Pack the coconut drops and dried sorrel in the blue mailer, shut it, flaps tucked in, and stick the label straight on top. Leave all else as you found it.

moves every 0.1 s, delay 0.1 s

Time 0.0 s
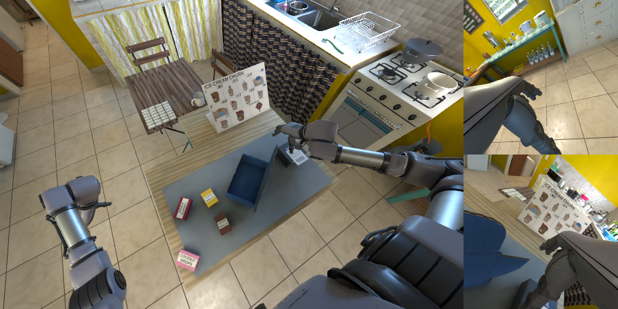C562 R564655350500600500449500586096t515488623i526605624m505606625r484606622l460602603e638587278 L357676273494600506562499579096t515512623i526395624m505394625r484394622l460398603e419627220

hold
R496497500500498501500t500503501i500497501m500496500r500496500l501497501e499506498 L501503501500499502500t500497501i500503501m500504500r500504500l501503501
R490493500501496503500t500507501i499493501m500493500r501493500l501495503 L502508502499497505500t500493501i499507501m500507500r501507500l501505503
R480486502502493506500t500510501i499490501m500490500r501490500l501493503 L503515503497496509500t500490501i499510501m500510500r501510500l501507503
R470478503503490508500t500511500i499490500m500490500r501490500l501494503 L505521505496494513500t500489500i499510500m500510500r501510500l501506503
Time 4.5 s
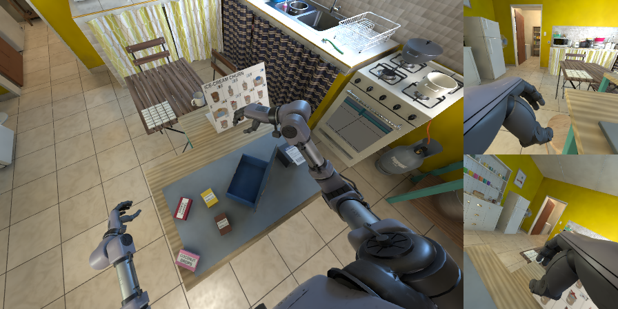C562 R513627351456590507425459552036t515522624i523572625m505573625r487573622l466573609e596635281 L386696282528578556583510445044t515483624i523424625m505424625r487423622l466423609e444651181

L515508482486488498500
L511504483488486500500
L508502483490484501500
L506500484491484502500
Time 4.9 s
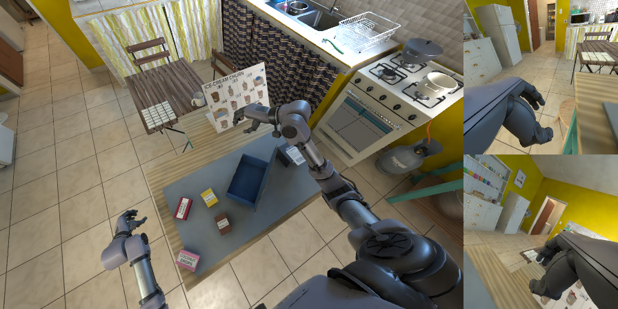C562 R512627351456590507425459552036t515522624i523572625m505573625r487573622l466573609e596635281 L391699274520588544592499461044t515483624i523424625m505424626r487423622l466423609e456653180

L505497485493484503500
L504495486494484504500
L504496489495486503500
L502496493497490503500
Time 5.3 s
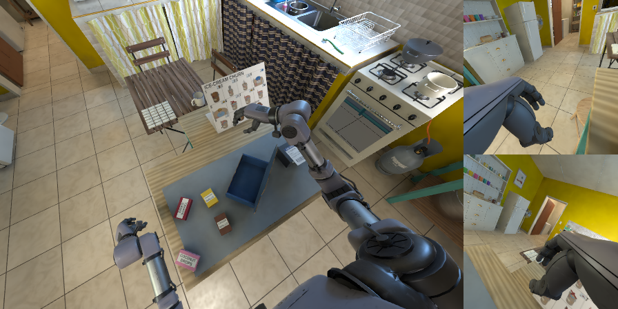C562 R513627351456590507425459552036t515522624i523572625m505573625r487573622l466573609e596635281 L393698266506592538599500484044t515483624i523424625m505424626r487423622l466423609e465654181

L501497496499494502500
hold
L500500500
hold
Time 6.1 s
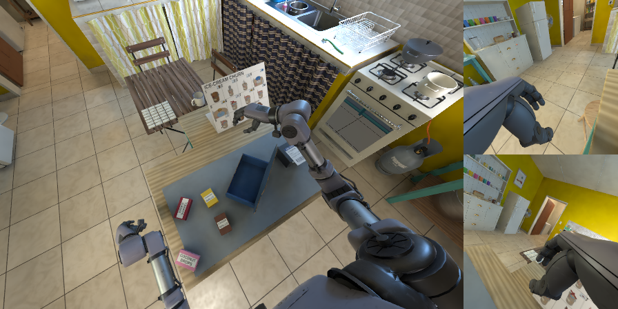C562 R512626351456590507425459552036t515522624i523572625m505573625r487573622l466573609e596635282 L393696265501593536600502492044t515483624i523424625m505424626r487423622l466423609e469655182

R500476500e499477501 L500476501e500478501
R500474500e500477502 L500475500e500479501
R500476500e500478502 L500476500e500479500
R500479500e499479500 L500478500e500479500
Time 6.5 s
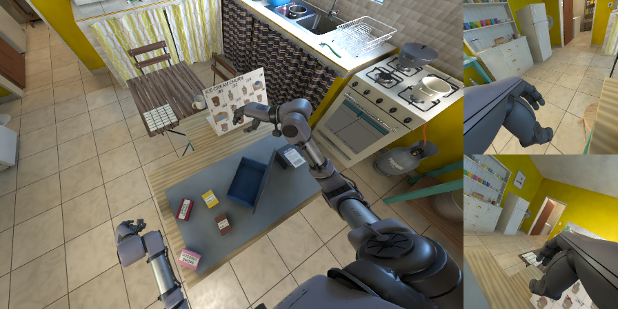C562 R512625351456590507425459552036t515522624i523572625m505573625r487573622l466573609e596636282 L393695265501593537600502492044t515483624i523424625m505424626r487423622l466423609e469655182

R500480500e499480500 L500480500e500479500
R500481500e500480499 L500481500e500480500
R500483500e500481499 L500483500e500480500
R500487500e499483497 L500487500e499480500
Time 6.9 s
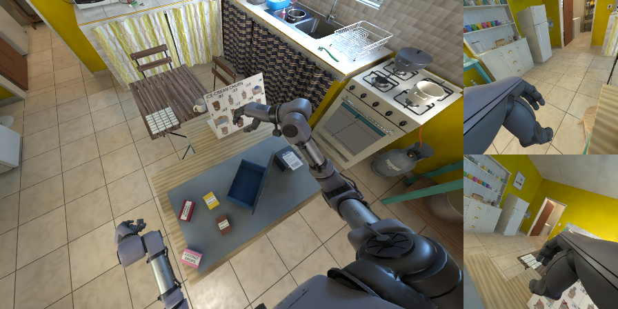C562 R512625351456590507425459552036t515522624i523572625m505573625r487573622l466573609e596636282 L393695265501593537600502492044t515483624i523424625m505424626r487423622l466423609e469656182

hold
hold
hold
hold
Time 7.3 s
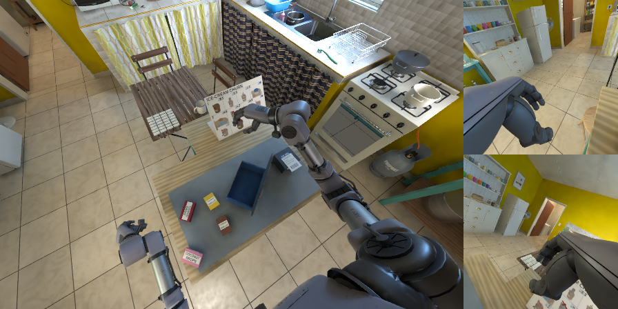C562 R512627351456590507425459552036t515522624i523572625m505573625r487573622l466573609e596635281 L393697265501593536600502492044t515483624i523424625m505424626r487423622l466423609e469654182

hold
hold
B499502496
B498504491
B496506485
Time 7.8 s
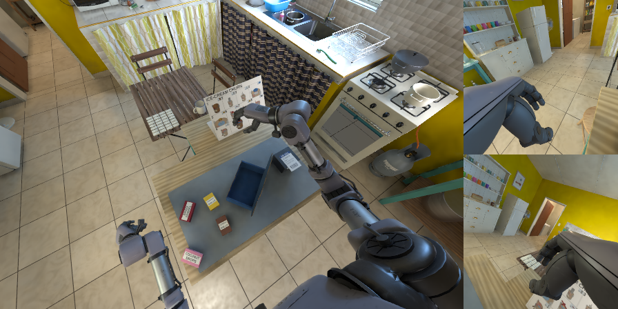C562 R512627351456590507425459552036t515522624i523572625m505573625r487573622l466573609e595635282 L393697265501593537600502492044t515483624i523424625m505424626r487423622l466423609e469654182

B495509479
B494512472
B493514467
B492516462
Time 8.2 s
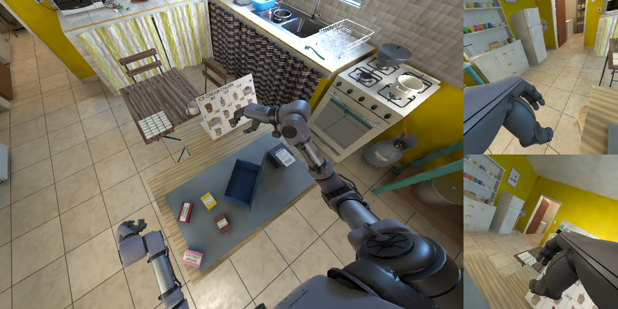C562 R512627351456590507425459552036t515522624i523572625m505573625r487573622l466573609e595635283 L393697265501593536600502492044t515483624i523424625m505424626r487423622l466423609e470654182

B491519457
B490521452
B488523447
B487525442
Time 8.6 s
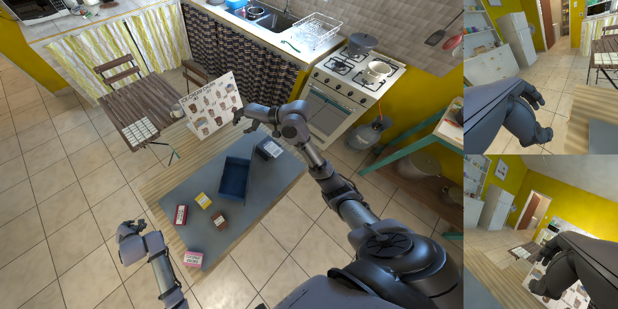C562 R512627351456590507425459552036t515522624i523572625m505573625r487573622l466573609e595635284 L393697265501593536600502492044t515483624i523424625m505424626r487423622l466423609e470654182

B487527438
B487529434
B486530431
B485532427
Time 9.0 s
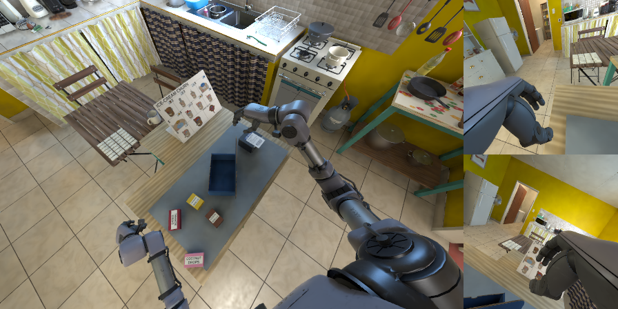C562 R512627351456590507425459552036t515522624i523572625m505573625r487573622l466573609e595635285 L393697265501593536600502492044t515483624i523424625m505424626r487423622l466423609e471654182

L500500499 B484533423
B484535420
B484536418
B483537417
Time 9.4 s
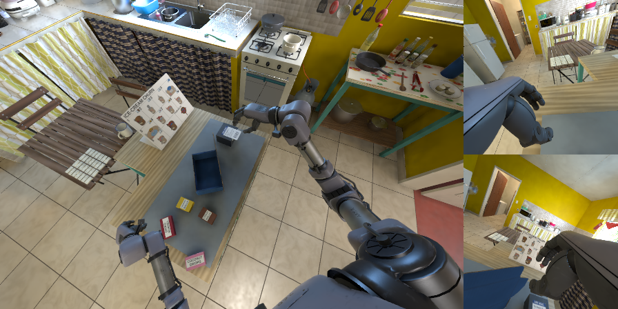C562 R513627351456590507425459552036t515522624i523572625m505573625r487573622l466573609e594635286 L393697265501593536600502492044t515483624i523424625m505424626r487423622l466423609e471654183

B483537417
B483538414
B483538413
B483537414
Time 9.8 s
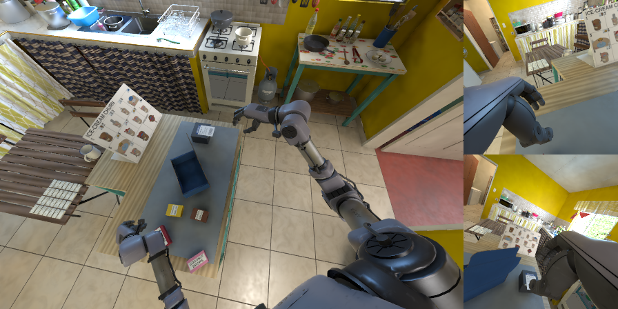C562 R512627351456589507425459552036t515522624i523572625m505573625r487573622l466573609e594635286 L393697265501593536600502492044t515483624i523424625m505424626r487423622l466423609e471654183

B483537415
B483537415
B483537416
B483537416
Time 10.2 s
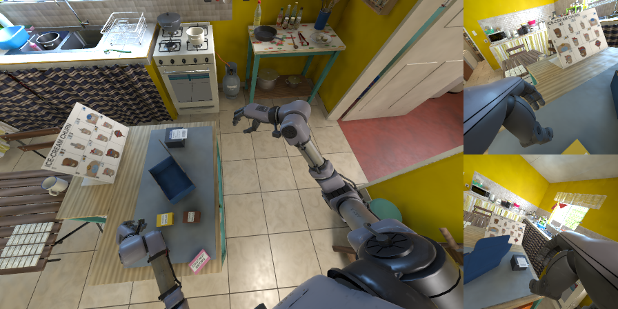C562 R512627351456589507425459552036t515522624i523572625m505573625r487573622l466573609e594635286 L393697265501593536600502492044t515483624i523424625m505424626r487423622l466423609e471654183

B484537417
B484535420
B484534422
B485532426
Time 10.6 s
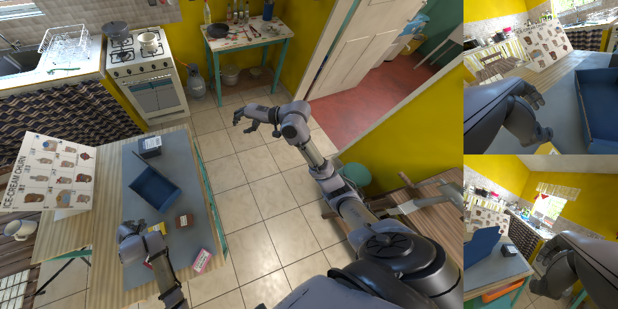C562 R512627351456589507425459552036t515522624i523572625m505573625r487573622l466573609e595635285 L393697265501593536600502492044t515483624i523424625m505424626r487423622l466423609e471654183

B485532427
B486530432
B487528436
B488526440
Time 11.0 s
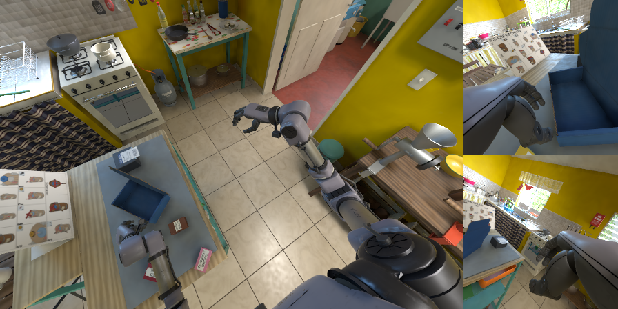C562 R512627351456589507425459552036t515522624i523572625m505573625r487573622l466573609e595635285 L393697265501593536600502492044t515483624i523424625m505424626r487423622l466423609e470654183

B488524444
B489522448
B490519455
B491517460
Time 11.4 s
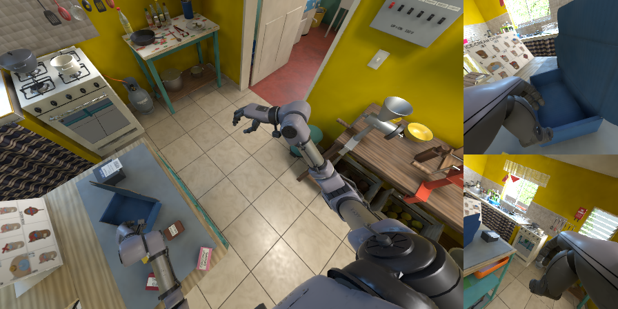C562 R512627351456590507425459552036t515522624i523572625m505573625r487573622l466573609e595635284 L393697265501593536600502492044t515483624i523424625m505424626r487423622l466423609e470654182

B492515465
B494513470
B495511475
B496508482
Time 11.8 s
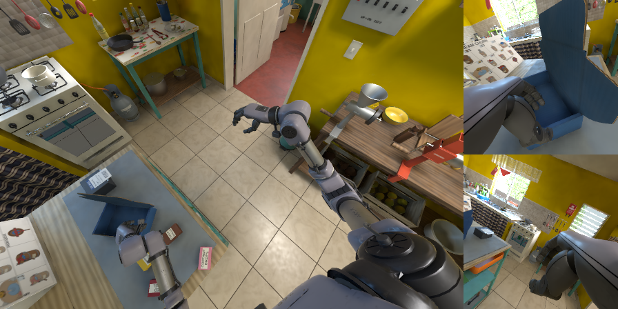C562 R512627351456590507425459552036t515522624i523572625m505573625r487573622l466573609e595635283 L393697265501593536600502492044t515483624i523424625m505424626r487423622l466423609e470654182

B497505488
B498503493
hold
hold
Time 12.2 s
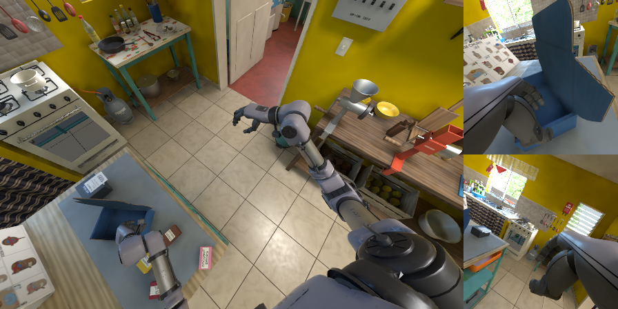C562 R512627351456590507425459552036t515522624i523572625m505573625r487573622l466573609e596635282 L393697265501593536600502492044t515483624i523424625m505424626r487423622l466423609e469654182

hold
hold
hold
L503508504498499499500t500497500i500503500m500504500r500504500l501503500
L505516507497499498500t500495500i500504500m500505500r500505500l501504500
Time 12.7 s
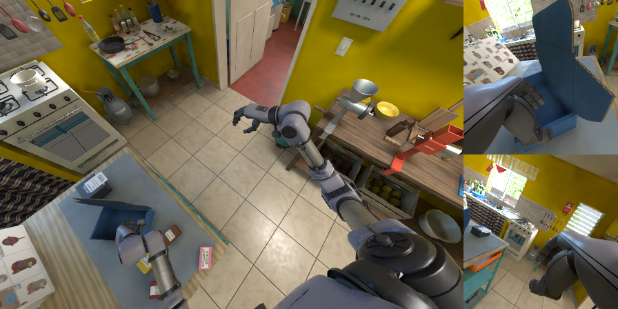C562 R512627351456590507425459552036t515522624i523572625m505573625r487573622l466573609e596635281 L393697265501593537600502492044t515483624i523424625m505424626r487423622l466423609e469654182

L504523506i500504500m500505500r500505500l501504500
L501527501t500496500i500504500m500505500r500505500l501504500
L500526499t500497500i500504500m500505500r500505500l501504500
L500521500t500497500i500504500m500506500r500505500l501505500
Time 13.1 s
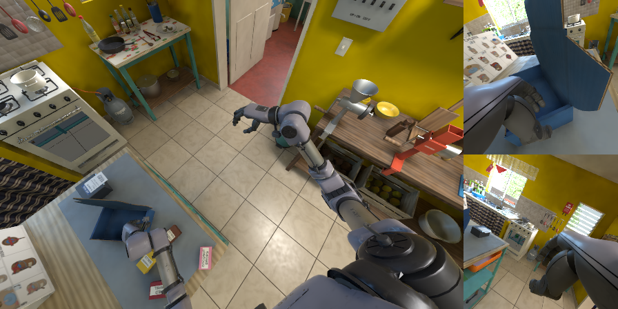C562 R512627351456590507425459552036t515522624i523572625m505573625r487573622l466573609e596635281 L394706267503594534600500493034t515478624i523428625m505430626r487429622l467428609e469654185

L500511500t500496500i500504500m500506500r500505500l501505500
Lt500496500i500504500m500506500r500505500l501505500
L500500500t500496500i500504500m500506499r500505500l501505500
Lt500496500i500504500m500506499r500505500l501505500
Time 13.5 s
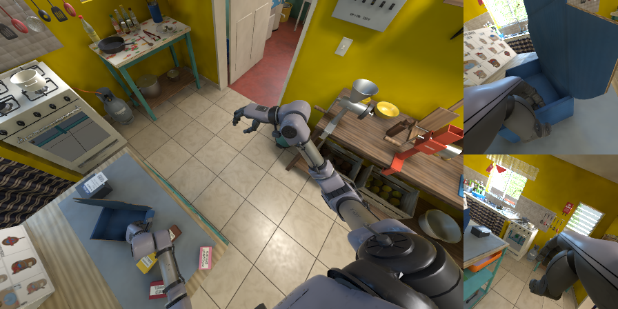C562 R512627351456590507425459552036t515522624i523572625m505573625r487573622l466573609e596635281 L394711267503594534600500493023t515474624i522433625m505437626r488436622l468434610e469654186

Lt500496500i500504500m500505500r500505500l501505500
Lt500496500i500504500m500504500r500505500l501506500
L500500500t500496500i500504500m500505500r500505500l501506500
Lt500496500i500504500m500505500r500505500l501506500
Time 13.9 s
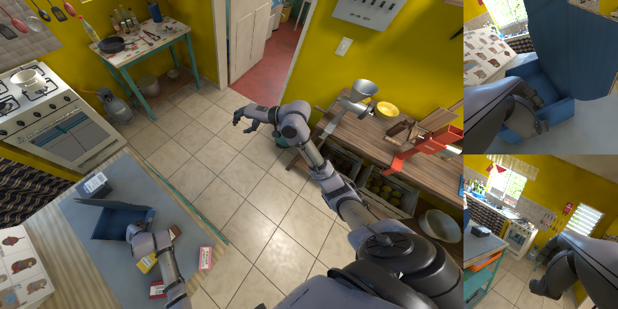C562 R512627351456590507425459552036t515522624i523572625m505573625r487573622l466573609e596635281 L394711267502594534600500493013t515469624i522438625m505444625r488442622l469440610e469654186

Lt499500500i500504500m500500499r500506500l501506500
L500500499i500504500m500499499
L499500496500503500500t500500499i500504500r500500499
L498500492499507500500i500505500
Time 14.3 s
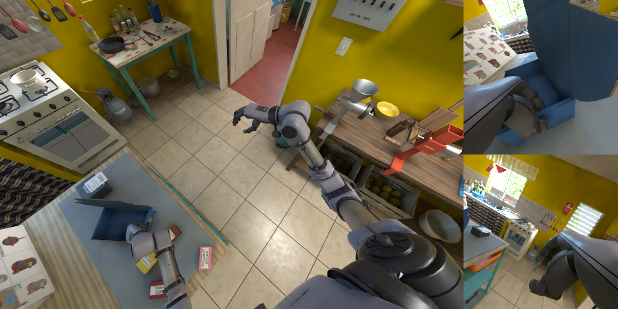C562 R512627351456590507425459552036t515522624i523572625m505573625r487573622l466573609e596635281 L394711267502594534600500493010t515469625i521443625m505445625r489447623l471447610e469654186

L497500487499512500500t500499500i500505500
L496500485500515500500t501494499i500502499
L496500484501516500500t501484496i500505497m500503499r500501500
L495500483500516500500t502476492i499509495m500505498r500502499
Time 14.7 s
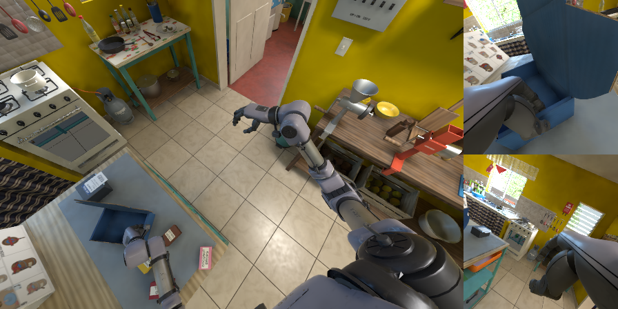C562 R512627351456590507425459552036t515522624i523572625m505573625r487573622l466573609e596635282 L393711262508594533597500477009t515469625i521447626m505445625r489446621l471448610e465654178

L494499484500517500500t502478492i499512495
L493499485500517500500i499515494m500506497r500502499l500501500
L492499485500517500500m500506498r500501500
L491500485500517500500
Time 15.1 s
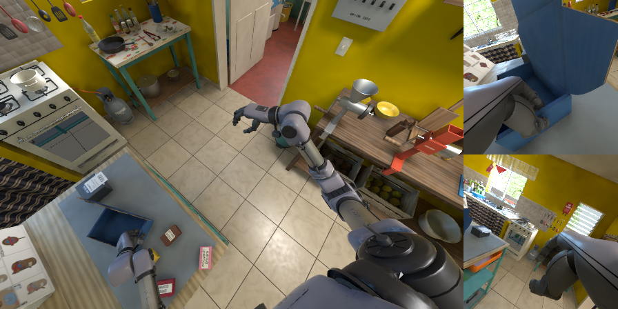C562 R512627351456590507425459552036t515522624i523572625m505573625r487573622l466573609e596635282 L391711255515594530589500454005t515465624i521444626m505446624r489448621l471448610e458653168

L490499487500516499500
L490500487500517499500
L488500487500517500500
L488500488500516500500
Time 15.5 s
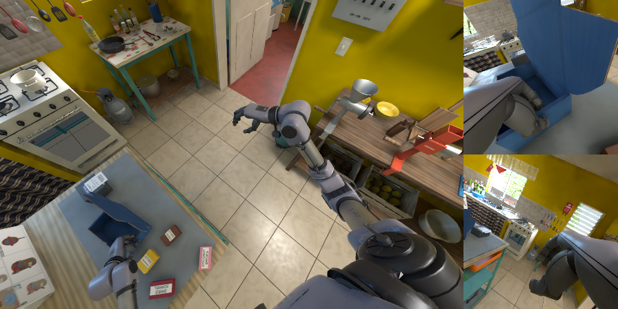C562 R512627351456590507425459552036t515522624i523572625m505573625r487573622l466573609e596635282 L387711249522594525575500433004t515465624i521445625m505446625r489448621l471449610e446649160

L487499489500516500500
L488499490500516500500
L490500492500513499500
L493500495500509499500
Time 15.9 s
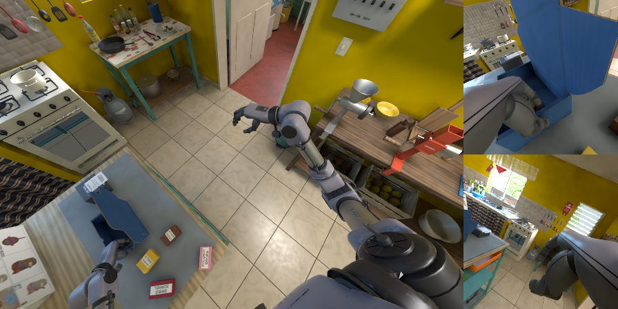C562 R512627351456590507425459552036t515522624i523572625m505573625r487573622l466573609e596635282 L382711244527594519557500418004t515465624i521445625m505446625r489448621l471449610e434643156

L497500498500505500500
hold
hold
Lt500485495i499511496m500504498
